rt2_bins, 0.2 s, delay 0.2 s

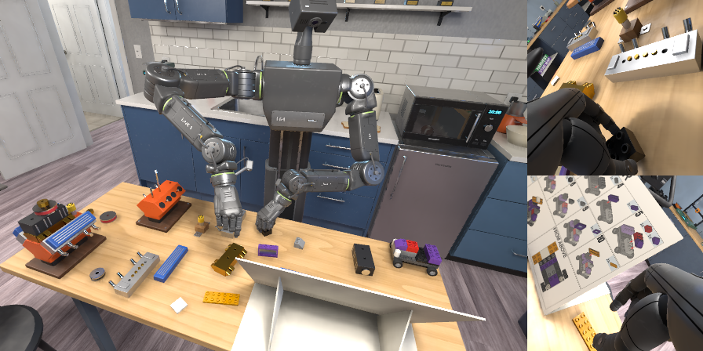R 564 -182 1041, 0 0 -100, 94 34 0, 18, tips 13 18 105, 13 60 105, 6 36 62, -9 34 55, -18 33 50. L 367 -99 871, 0 0 -100, -53 85 0, 19, tips 13 -17 104, 12 -61 106, 6 -37 62, -8 -34 55, -18 -32 50. Base. Camera 1072 -106 1508, -86 -1 -51, -4 100 4

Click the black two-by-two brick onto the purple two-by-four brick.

0 128 128 128 128 128 128 199 128 128 128 128 128 128 128 128 128 128 128 128 128 128 128 128 128 128 128 128 128 246 128 124 127 129 133 126 128 128 126 128 128 127 128 128 127 128 128 128
